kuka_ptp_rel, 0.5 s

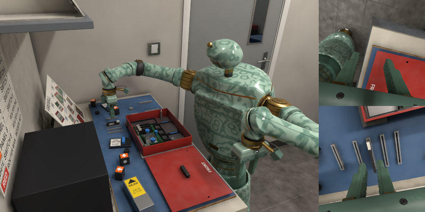R joints 117 67 -95 95 137 -120 89, 511 -407 85, 0 0 -100, 34 94 0, 18. L joints 108 66 -73 121 -128 137 76, 423 303 128, 0 0 -100, 94 -33 0, 44. Torso joints 224. Base. Camera 1053 568 703, -59 -66 -46, -75 67 1

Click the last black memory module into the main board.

R: PTP_REL {A1 -5.08, A2 0.56, A3 0.12, A4 1.10, A5 -5.77, A6 5.97, A7 -2.57}
